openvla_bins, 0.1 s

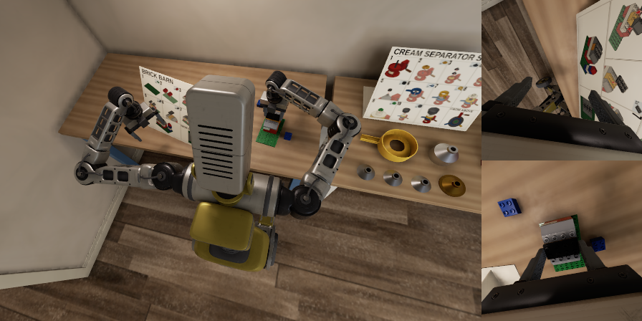R 149 -206 974, 9 39 92, 92 31 -23, 63. L -390 -133 924, 9 39 92, 72 -66 21, 110. Base. Camera 907, -10 -39 -92

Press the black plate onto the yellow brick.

128 129 128 128 128 128 122 128 128 128 128 128 128 255 128 128 128
